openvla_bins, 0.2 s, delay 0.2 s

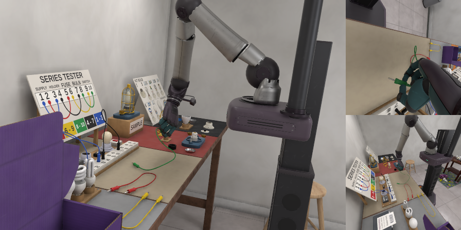R -52 80 1489, -62 73 29, 30 57 -77, 1, tips 18 35 106, 19 57 107, 6 45 63, -10 43 56, -22 42 51. Base. Camera 506, 9 -97 -21

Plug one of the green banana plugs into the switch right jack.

115 122 139 116 140 151 0 128 128 128 128 127 128 128 128 128 128 128 128 128 128 128 128 128 128
